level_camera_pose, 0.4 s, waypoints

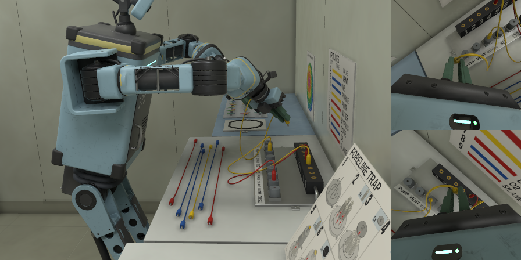R 289 388 1529, 64 73 23, 64 -35 -69, 12. L 207 384 1755, 63 72 -27, -69 36 -63, 12. Base. Camera 570, -1 26 96, 100 5 0
R572597632564573523564465431012 L552596689563572473431536437012 B500500500

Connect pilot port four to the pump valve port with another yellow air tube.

R586602630543579544574497433000 L558603678542579455424504436000
